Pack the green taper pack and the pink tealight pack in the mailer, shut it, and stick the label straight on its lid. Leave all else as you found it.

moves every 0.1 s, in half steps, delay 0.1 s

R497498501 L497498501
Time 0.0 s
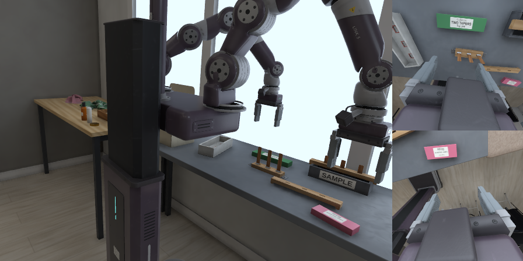C515 R600560395500600500564500423094e564446416 L581562528500600500564500423094e527460522

L502504504501508498500
L508510510502520497496
L516522520503540492500
L526532529504560491500
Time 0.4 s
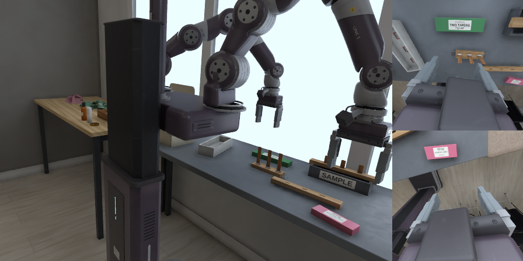C515 R600560395500600500564500423094e564446416 L582563529502600501556500417090e528461522

L534540536503572488500
L537544538503578485495
L538546537501580484500
L537546536501580484497
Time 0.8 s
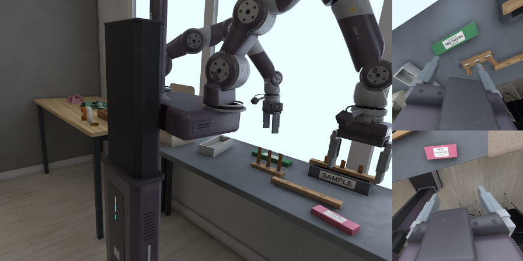C515 R600560396500600500564500423094e564446416 L590572536511599500507499400085e532469526

L531550530498580484500
L521558519495580485500
L512570508493574486500
L503580502494564487500
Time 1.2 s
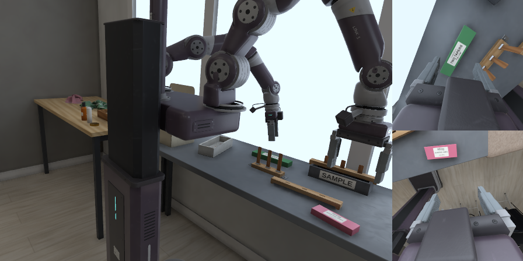C515 R600560395500600500564500423094e564446416 L596584541517598489451499413082e535481533

L500576500497542491500
L497564501499520494497
L498540499499504497497
hold
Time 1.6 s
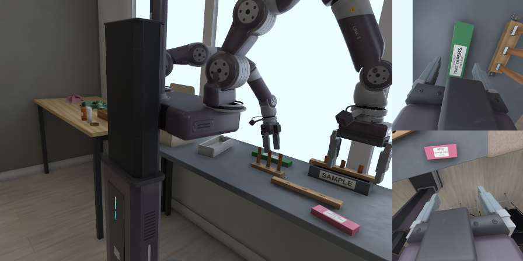C515 R600560395500600500564500423094e564446416 L597599541518597482430500429079e537495537

hold
L497498501
hold
hold
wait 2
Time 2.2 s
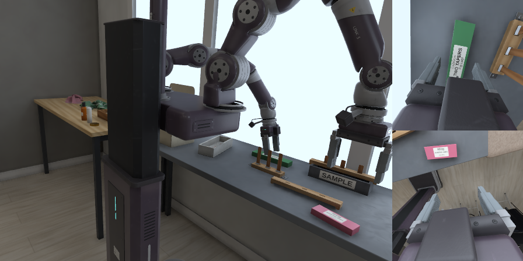C515 R600560395500600500564500423094e564446416 L597600541519597482430500428079e537497537

hold
L496496500
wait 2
L497500501
L499512497
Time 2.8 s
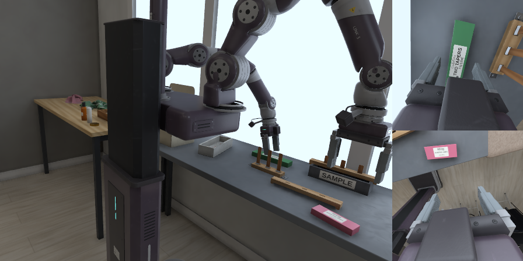C515 R600560395500600500564500423094e564446416 L597600541519597482430500428079e537497537

L502526494500502500500
L500532496
L498530499
L497516501
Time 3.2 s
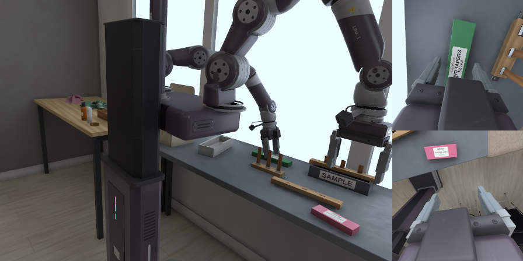C515 R600560395500600500564500423094e564446416 L597604540518597482430500429079e538502537

hold
L497498501
L498498499500500500463
hold
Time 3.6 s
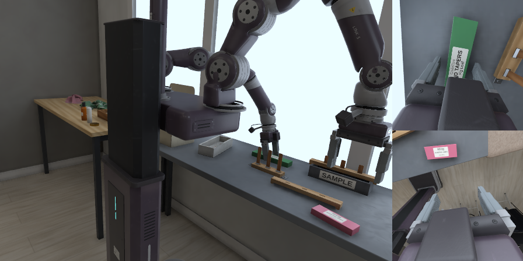C515 R600560395500600500564500423094e564446416 L597607541518597482430500429079e538504537

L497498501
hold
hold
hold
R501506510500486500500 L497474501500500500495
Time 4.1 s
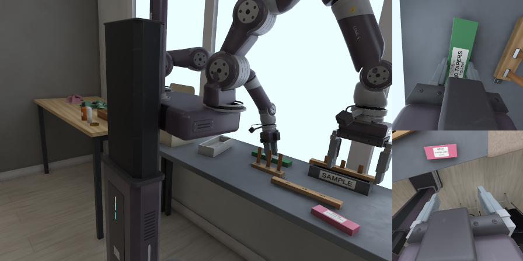C515 R600560395500600500564500423094e564446416 L597607540518597482430500429045e538504537

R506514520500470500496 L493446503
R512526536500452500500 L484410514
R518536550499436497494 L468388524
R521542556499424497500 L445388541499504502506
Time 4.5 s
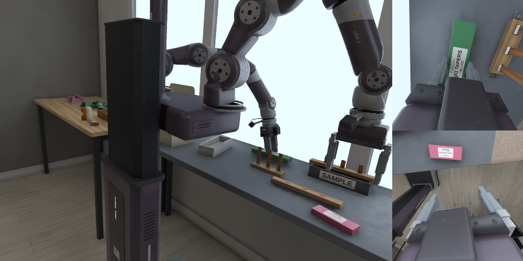C515 R601564400499600500578501437094e567447417 L596597542519597482430501429046e537494537

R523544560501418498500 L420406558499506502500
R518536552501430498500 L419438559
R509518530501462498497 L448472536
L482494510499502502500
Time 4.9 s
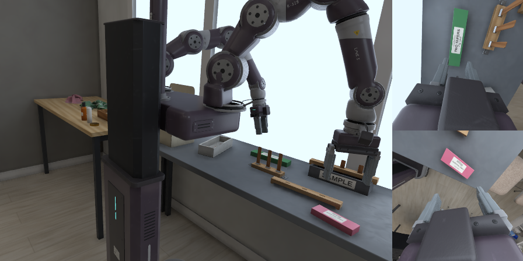C515 R606573411500600500599500486088e575453422 L583578552519597482428501430042e527473543

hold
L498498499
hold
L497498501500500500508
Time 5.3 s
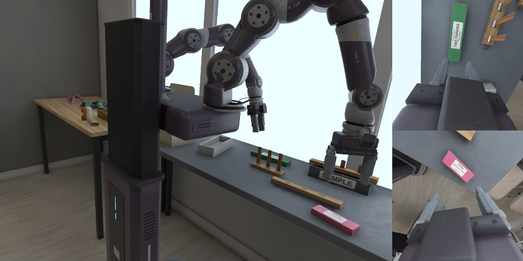C515 R607573412500600500600500491085e575454422 L581578553518597481428500431042e527472544

L508498491
L526500479500498500522
L552508460500496500500
L575516443500496500511
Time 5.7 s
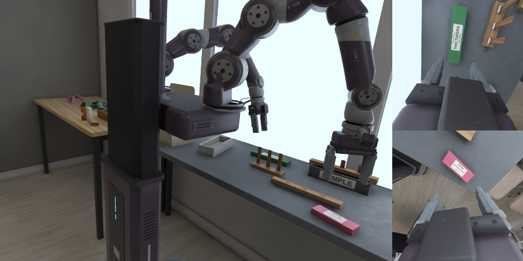C515 R606573412500600500600500490085e575453423 L583578551518597481428500431069e528473543

L567546448500496500500
L536586471501496498500
L509596489499496497500
L498576499
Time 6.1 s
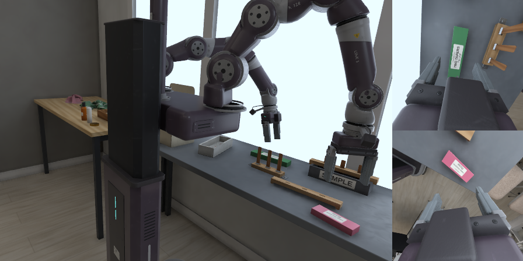C515 R607573412500600500600500490085e575453423 L596588542518597482430500429080e535487537

L497542501
hold
L498502499
hold
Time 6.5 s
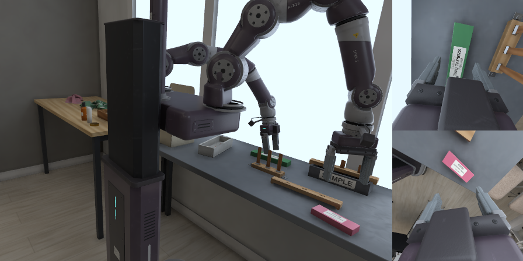C515 R606573412500600500600500490085e575453423 L596598542518597482431500428080e537496537

hold
L497510501
L498528499
L498540499
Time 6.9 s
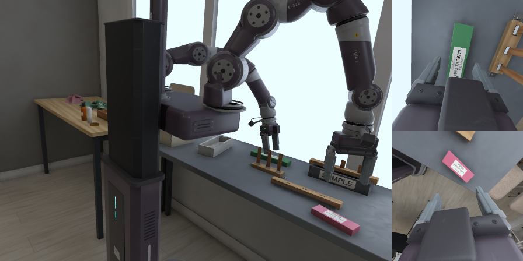C515 R606573412500600500600500490085e575453423 L596599541519597482431500428080e537497537

L498540499
L497528501
hold
L497500501
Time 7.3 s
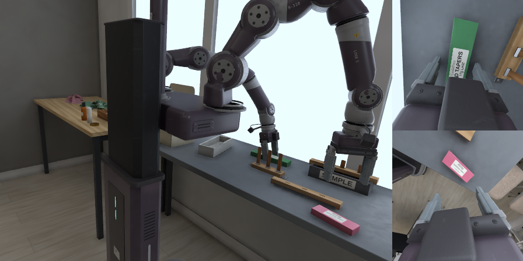C515 R607573412500600500600500490085e575453423 L596607541518597482431500428080e538504537

L497498501500500500462
hold
hold
hold
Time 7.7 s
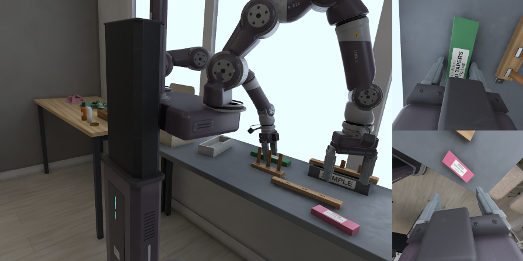C515 R606573412500600500600500490085e575453423 L596608541518597482431500428047e538505537

hold
hold
R502504508500490500495 L497474501500500500495
R505512518500478500500 L493446503
R509522530500462500500 L484410511
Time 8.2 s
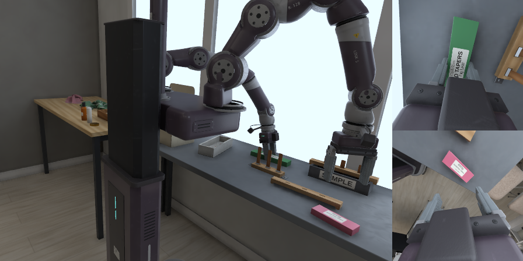C515 R607574413500600500600500493080e576454423 L596606541519597482431500428045e537503537

R511534538500448500500 L469388523
R508548532498436499500 L445388541500504500500
R505564518499434497500 L423404557500506500500
R500574507501446498500 L404430571499506502500
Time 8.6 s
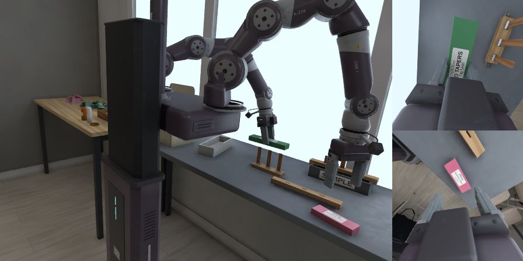C515 R609581419499600500596501528080e581460426 L590586546519597482430501428045e533482540

R499576502501462498500 L396452580499506502500
R497562501500478500500 L391466587499506502500
R497544501 L391474591501506503500
R497522501499500497500 L392480597501506503500
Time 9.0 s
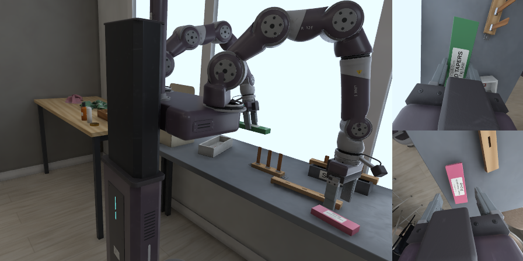C515 R610596420499600500583501555080e588472425 L570575562519596481427501431045e520468550

L395486596500506500500
L394490591500506500500
L396494580
L416496560502504501500
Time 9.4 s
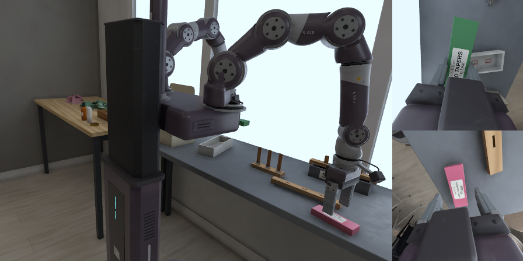C515 R610599420500600500583500555080e589475425 L549572581518596480424500434045e507464561

L440498537
L469498518
L488498507
hold
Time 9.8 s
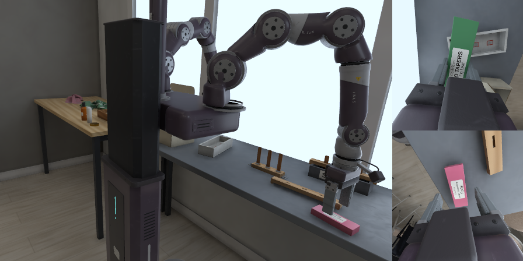C515 R610599420500600500583500555080e589475425 L536572590517596480423500436045e500463566

hold
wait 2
R496496500
hold
hold
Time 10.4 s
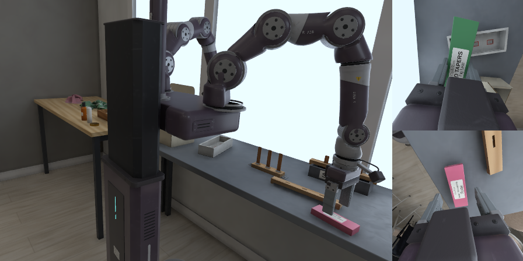C515 R610599420500600500583500555080e589475425 L536572590517597480423500436045e500463566

hold
R497510501
R498524503
R498534503
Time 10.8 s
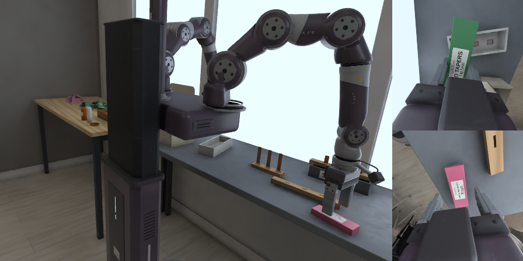C515 R609601420500600500583500555080e589475425 L536572590517597480423500436045e500463566

R499534502
R497530501
R498522499
R497512501 L496498500
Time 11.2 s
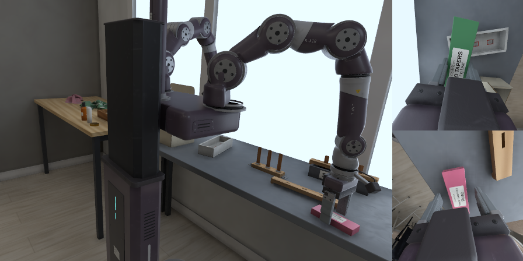C515 R609608421500600500583500555080e591482424 L536572590517597480423500436045e500463566

hold
hold
R498498499500500500460
R498498499500500500460
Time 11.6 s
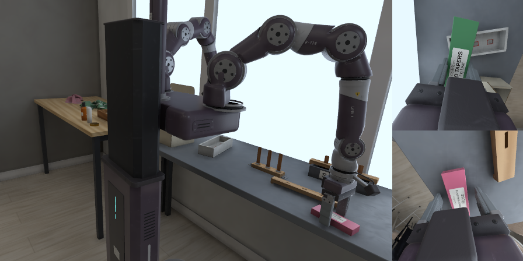C515 R609609421500600500583500555080e592483424 L536572590517597480423500436045e500463566

R498498499500500500470
hold
hold
R497498501500500500495
hold
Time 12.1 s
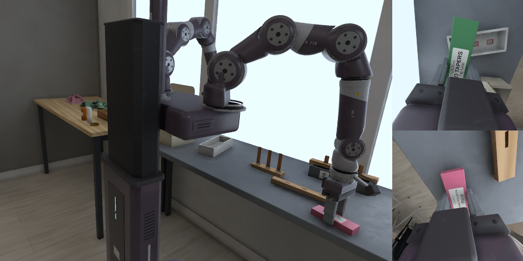C515 R609609421500600500583500555042e592483424 L536572590517597480423500436045e500463566

hold
hold
R497476501
R498452503
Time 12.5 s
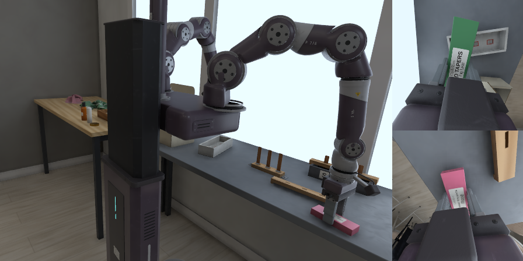C515 R609609421500600500583500555042e592483424 L536572590517597480423500436045e500463566

R495420511
R492398523
R487392546500496500500
R482398569
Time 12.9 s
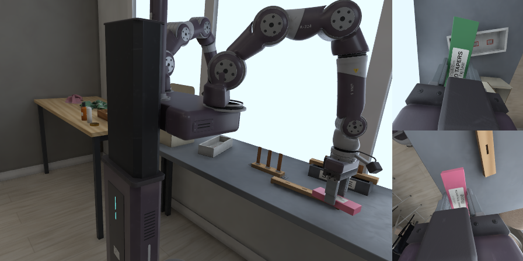C515 R609591424501600500583500555042e587470427 L536572590517597480423500436045e500463566

R476420592502494501500
R473442609502494501500
R472462620502494501500
R473472623502494501500
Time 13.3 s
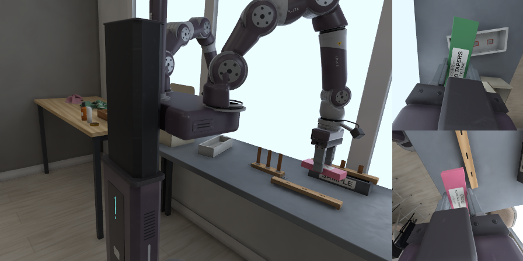C515 R604576444501600499581500559042e578455441 L536572590517597480423500436045e500463566

R473482626503494502500
R473490626503494502500
R477494623502494501500
R479494613502494501500
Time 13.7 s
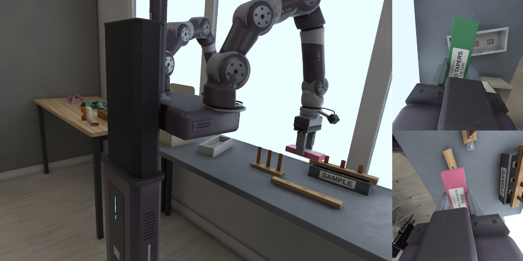C515 R599573470500600499578500562042e573451458 L536572590517597480423500436045e500463566

R484494587
R488496559
R495496530
hold
